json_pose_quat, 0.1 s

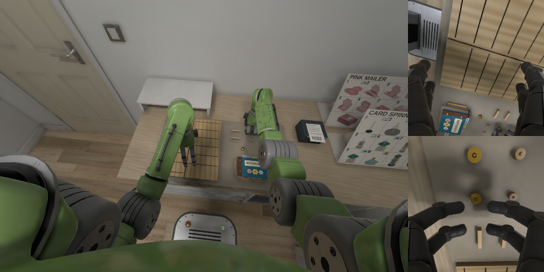R 633 -198 41, 0 0 -100, -100 1 0, 28, tips 18 -22 131, 18 22 130, -18 22 130, -18 -22 130. L 415 111 167, 0 0 -100, 97 26 0, 126, tips 18 74 147, 18 -75 147, -18 -74 147, -18 74 147. Base. Camera 101 7 813, 51 5 -86, 10 -99 0
{"right": {"position": [0.633, -0.198, 0.041], "rotation": [0.000, -0.702, 0.712, 0.000], "gripper": 0.028, "thumb": [0.018, -0.022, 0.131], "index": [0.018, 0.022, 0.130], "middle": [-0.018, 0.022, 0.130], "ring": [-0.018, -0.022, 0.130]}, "left": {"position": [0.415, 0.111, 0.167], "rotation": [0.002, 0.609, 0.793, 0.000], "gripper": 0.126, "thumb": [0.018, 0.074, 0.147], "index": [0.018, -0.075, 0.147], "middle": [-0.018, -0.074, 0.147], "ring": [-0.018, 0.074, 0.147]}, "base": [0.000, 0.000, 0.000]}

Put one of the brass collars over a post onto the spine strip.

{"right": {"position": [0.634, -0.197, 0.040], "rotation": [0.001, -0.702, 0.712, -0.001], "index": [0.018, 0.021, 0.131], "middle": [-0.018, 0.022, 0.131], "ring": [-0.018, -0.022, 0.131]}, "left": {"index": [0.018, -0.074, 0.147]}}
